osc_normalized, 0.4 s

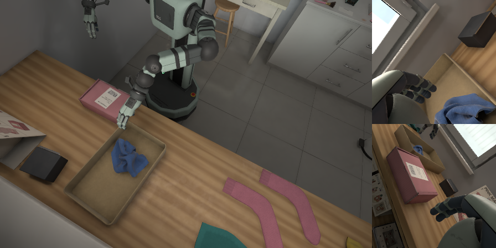R 421 -236 927, 15 14 -98, 74 63 21, 69, tips 12 -2 105, 20 80 105, 5 81 105, -8 34 55. L 674 269 916, 24 3 -97, -96 -15 -25, 72, tips 12 3 104, 17 -81 105, 3 -81 105, -11 -82 103. Base. Camera 863 648 1664, -41 -20 -89, -62 78 11

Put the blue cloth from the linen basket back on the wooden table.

[-0.014, -0.009, 0.000, 0.000, 0.000, 0.000, -0.71, 0.000, 0.000, 0.000, 0.000, 0.000, 0.000, 0.000, 0.000, 0.000, 0.000, 0.000, 0.000, -0.012, -0.007, 0.010, 0.002, -0.003, 0.000, -0.78, 0.000, 0.000, 0.000, 0.000, 0.000, 0.000, 0.000, 0.000, 0.000, 0.000, 0.000, 0.000, 0.182, 0.057, 0.029]
